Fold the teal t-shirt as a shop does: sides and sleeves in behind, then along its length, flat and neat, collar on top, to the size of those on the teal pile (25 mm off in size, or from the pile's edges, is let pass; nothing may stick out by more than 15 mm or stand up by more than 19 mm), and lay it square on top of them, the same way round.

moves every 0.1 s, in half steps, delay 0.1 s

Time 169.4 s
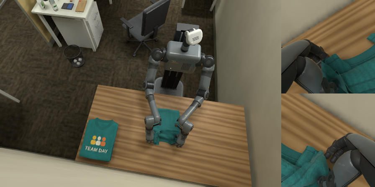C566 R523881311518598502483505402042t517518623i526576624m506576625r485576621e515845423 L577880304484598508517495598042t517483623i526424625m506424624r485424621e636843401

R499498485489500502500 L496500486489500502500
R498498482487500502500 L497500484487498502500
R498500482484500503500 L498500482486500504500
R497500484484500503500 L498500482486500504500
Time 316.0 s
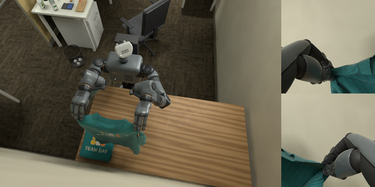C566 R422706307486556418491417445000t514541624i524553625m506556627r487548621e396781374 L495706294486555418510583555000t516459625i524445625m506448627r487452621e538783359

hold
hold
hold
hold
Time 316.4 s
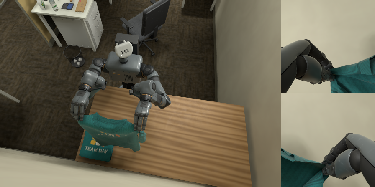C566 R422706307486556418491417445000t514541624i524553625m506556627r487548621e396781374 L495706294486555418510583555000t516459625i524445625m506448627r487452621e538783359

hold
hold
hold
hold
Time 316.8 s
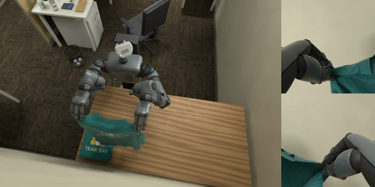C566 R422706307486556418491417445000t514541624i524553625m506556627r487548621e396781374 L495706294486555418510583555000t516459625i524445625m506448627r487452621e538783359

hold
hold
hold
hold
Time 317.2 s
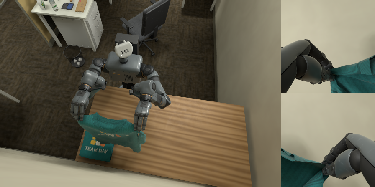C566 R422706307486556418491417445000t514541624i524553625m506556627r487548621e396781374 L495706294486555418510583555000t516459625i524445625m506448627r487452621e538783359

hold
hold
B497500500
B486500500
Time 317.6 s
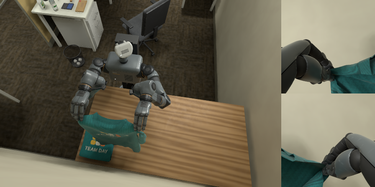C566 R422706307486556418491417445000t514541624i524553625m506556627r487548621e396781374 L495706294486555418510583555000t516459625i524445625m506448627r487452621e538783359

B471500500
B457500500
B449500500
B445500500
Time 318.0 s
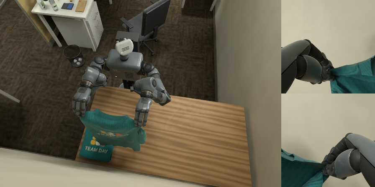C566 R423707315486556419491417444000t514541624i524553625m506556627r487548621e398781385 L496707303486556419510583555000t516459625i524445625m506448627r487452621e539783370

B447500500
B455500500
B469500500
B484500500
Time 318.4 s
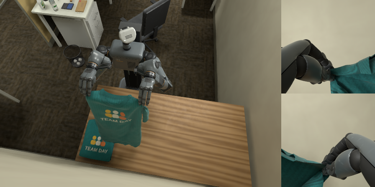C566 R427705342486555418491416446000t514541624i524553625m506556627r487548621e402781407 L500705330486555418509584554000t516459625i524445625m506448627r487452621e543783392

B492500494
B485500481
B470501464
R496492518 L496490518 B456502448
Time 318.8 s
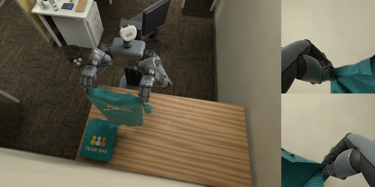C566 R426707345484556419490417445000t514541624i524553625m506556627r487548621e401781415 L498707332484556419511583555000t516459625i524445625m506448627r487452621e542783398

L493486532 B447503438
R499488534 B441504432
Li498522490 B440504432
R506498502 B444503438
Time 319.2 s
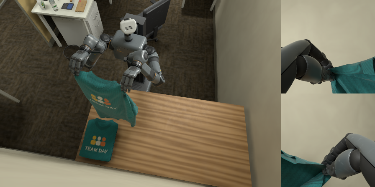C566 R404706379470556423480417448000t514541624i524553625m506556627r487548621e393781450 L473706352470555422520583552000t516459625i524445625m506448627r487452621e529783408

B452502447
B463502458
R498504487 L498506487 B476501472
R501500498 L501500498 B488501490
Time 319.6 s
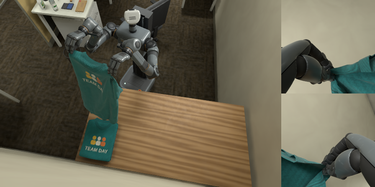C566 R391706413457556429472417452000t514541624i524553625m506556627r487548621e392781484 L455706375457555428528583547000t516459625i524445626m506448627r487452621e518783420

R505500498 L505498498 B490500509
B481500526
R509500493 L510502495 B466499542
L517492512 B453498555
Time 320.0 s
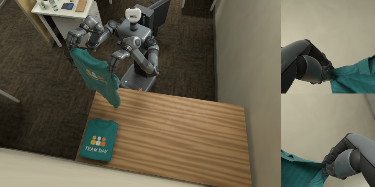C566 R394707416458556429472417451000t514541624i524553625m506556627r487548621e396781489 L458707378458556428529583548000t516459625i524445626m506448627r487452621e523783426

B444497564
R517486529 L517486531 B441496568
B441496567
L497498503500498500500 B445497561
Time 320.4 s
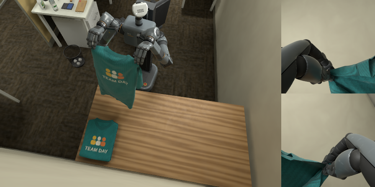C566 R430706423471556422481417448000t514541624i524553625m506556627r487548621e417781494 L500706397471555422519583552000t516459625i524445626m506448627r487452621e553783454

B454498550
R483514477 L483512477 B466499537
R488508487 B480499522
L494500498
